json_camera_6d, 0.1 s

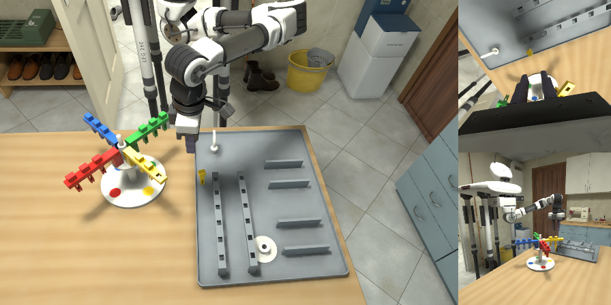R -93 -23 727, -6 63 77, -3 77 -63, 26. Base. Camera 761, 5 -63 -78
{"arm": {"position": [-0.093, -0.023, 0.727], "rotation": [0.998, 0.059, 0.029, -0.027, 0.773, -0.634], "gripper": 0.026}, "base": [0.000, 0.000, 0.000]}

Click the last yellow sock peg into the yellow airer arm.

{"arm": {"position": [-0.081, -0.011, 0.752], "rotation": [0.987, -0.077, 0.138, 0.147, 0.770, -0.620], "gripper": 0.026}, "base": [0.000, 0.000, 0.000]}
